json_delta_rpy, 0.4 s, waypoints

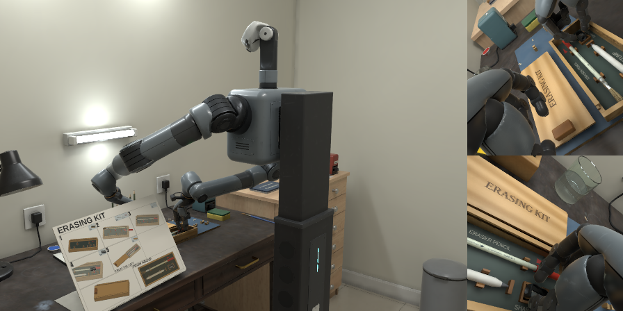R 441 45 44, -16 -4 -99, 95 -27 -14, 7, tips 17 29 123, 25 59 124, 6 44 74, -13 40 66. L 562 226 76, -1 1 -100, -4 100 1, 16, tips 17 -24 108, 26 -69 109, 6 -43 75, -13 -40 67. Base. Camera -901 1301 696, 64 -75 -19, -76 -65 0

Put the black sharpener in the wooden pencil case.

{"right": {"position": {"x": -0.6, "y": 2.2, "z": 0.3}, "grip": 0.06, "thumb": {"thumb_x": -1.1, "thumb_y": 1.8, "thumb_z": 0.8}, "index": {"index_x": -0.1, "index_y": 1.8, "index_z": 0.8}, "middle": {"middle_x": 0.0, "middle_y": -0.3, "middle_z": 1.5}, "ring": {"ring_x": -0.3, "ring_y": 0.4, "ring_z": -0.4}}, "left": {"position": {"x": 0.1, "y": 0.1, "z": -0.1}, "thumb": {"thumb_x": 0.1, "thumb_y": 0.2, "thumb_z": 0.8}, "index": {"index_x": 0.4, "index_y": 0.6, "index_z": -0.1}, "middle": {"middle_x": 0.0, "middle_y": 0.0, "middle_z": 0.1}, "ring": {"ring_x": 0.0, "ring_y": 0.0, "ring_z": 0.1}}, "base": {"forward": 0.1, "left": -0.2, "turn_left": 0.0}}
